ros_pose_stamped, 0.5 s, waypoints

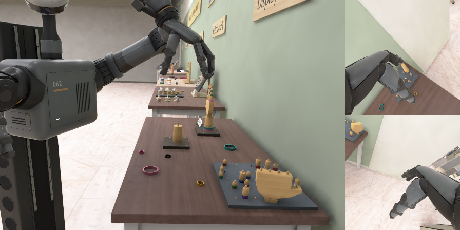R 377 -475 1034, 0 0 -100, 100 0 0, 96, tips 17 -13 122, 29 106 123, 6 107 125, -18 107 121. L 540 -46 1117, 0 0 -100, -100 0 0, 96, tips 17 13 122, 29 -106 123, 6 -107 125, -18 -107 121. Base. Camera 739 -672 1156, -34 91 -23, 94 35 3
right_pose: {position: {x: 0.3771, y: -0.4748, z: 1.0341}, orientation: {x: -0.707, y: -0.707, z: 0.000, w: 0.001}}
right_gripper: {position: 0.0960}
right_thumb: {thumb_x: 0.0168, thumb_y: -0.0127, thumb_z: 0.1219}
right_index: {index_x: 0.0291, index_y: 0.1060, index_z: 0.1235}
right_middle: {middle_x: 0.0056, middle_y: 0.1070, middle_z: 0.1246}
right_ring: {ring_x: -0.0180, ring_y: 0.1068, ring_z: 0.1211}
left_pose: {position: {x: 0.5400, y: -0.0461, z: 1.1170}, orientation: {x: 0.707, y: -0.707, z: -0.001, w: 0.000}}
left_gripper: {position: 0.0960}
left_thumb: {thumb_x: 0.0168, thumb_y: 0.0126, thumb_z: 0.1220}
left_index: {index_x: 0.0291, index_y: -0.1060, index_z: 0.1235}
left_middle: {middle_x: 0.0056, middle_y: -0.1069, middle_z: 0.1246}
left_ring: {ring_x: -0.0180, ring_y: -0.1070, ring_z: 0.1210}
base: {forward: 0.0000, left: 0.0000, turn_left: 0.000}

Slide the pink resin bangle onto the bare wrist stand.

right_pose: {position: {x: 0.3769, y: -0.4748, z: 1.0342}, orientation: {x: -0.707, y: -0.707, z: 0.000, w: 0.000}}
left_pose: {position: {x: 0.5397, y: -0.0461, z: 1.1172}, orientation: {x: 0.707, y: -0.707, z: 0.000, w: 0.000}}
base: {forward: 0.0000, left: 0.0000, turn_left: 0.298}
